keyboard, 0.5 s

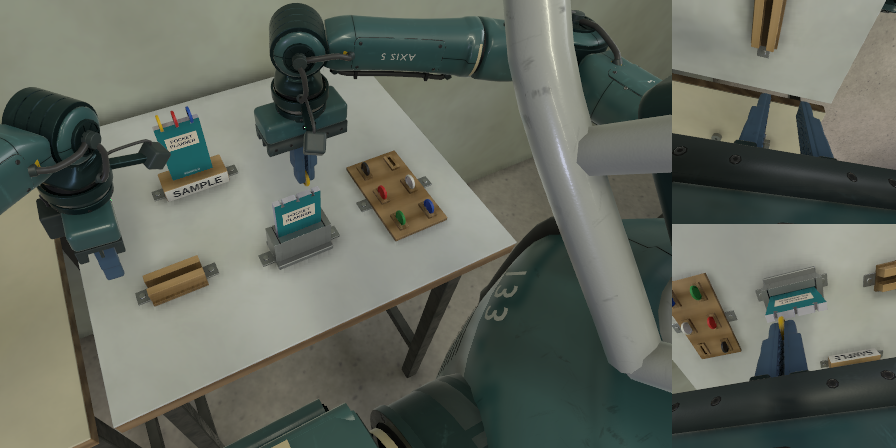R -37 511 465, 0 100 -2, -89 -1 -45, 4. L -274 508 315, -10 99 -5, 45 1 -89, 30. Base. Camera 1492, 1 81 59, 100 -2 0

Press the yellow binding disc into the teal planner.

R> a29 f7 s21 x4 L> a8 r1 s5
